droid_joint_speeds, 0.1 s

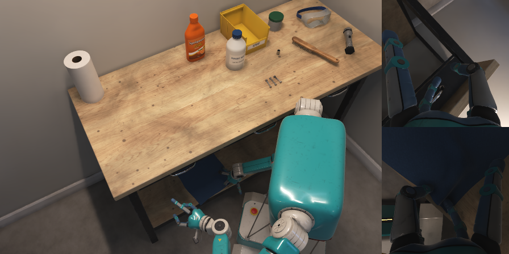R joints 8 -7 -9 63 -22 -54 152, 344 -198 258, 19 -14 -97, -63 -77 -1, 29, tips 0 -38 123, 92 0 112, 0 4 122, -94 0 111. L joints 49 75 -67 139 -14 -61 2, 497 236 742, 92 -23 -31, 25 97 2, 30, tips 0 22 123, 95 0 110, 0 -22 123, -95 0 110. Torso joints 222. Camera 240 684 2070, 20 -54 -82, -96 -29 -5

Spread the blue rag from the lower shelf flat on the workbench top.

[-0.01, -0.01, 0.00, 0.06, 0.00, -0.05, -0.02, 0.79, 0.000, 0.000, 0.000, 0.000, 0.000, 0.000, 0.000, -0.027, 0.014, 0.000, 0.000, 0.000, 0.00, 0.00, 0.00, 0.00, 0.00, 0.00, 0.00, 0.76, 0.000, 0.000, 0.000, 0.000, 0.000, 0.000, 0.000, 0.000, 0.000, 0.000, 0.000, 0.000, 0.001]
